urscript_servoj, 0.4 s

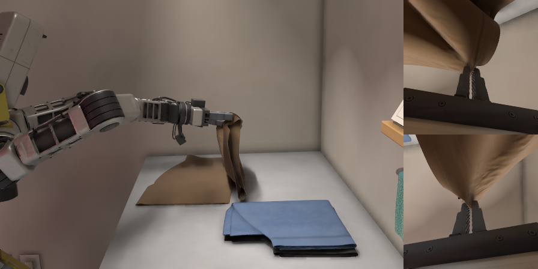R joints 122 29 -123 90 29 -56 101, 684 -180 1038, 98 -13 -15, 13 99 0, 6. L joints 99 15 -115 41 -122 18 -122, 807 158 937, 94 -13 -31, 14 99 0, 6. Torso joints 242. Base. Camera 66 -1491 1350, 37 90 -24, 92 -39 -4
servoj([2.1324, 0.5138, -2.1448, 1.5729, 0.5108, -0.9742, 1.7615]) # right
rq_move(240) # right
servoj([1.7285, 0.2577, -2.0030, 0.7237, -2.1206, 0.3177, -2.1373]) # left
rq_move(241) # left
set_torso([0.242])
set_base([0.000, 0.000, 0.0000])

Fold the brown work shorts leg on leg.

servoj([2.1193, 0.5154, -2.1710, 1.7035, 0.4615, -1.0925, 1.8614]) # right
rq_move(244) # right
servoj([1.7426, 0.3321, -2.0239, 0.8582, -2.2436, 0.3270, -2.0012]) # left
rq_move(237) # left
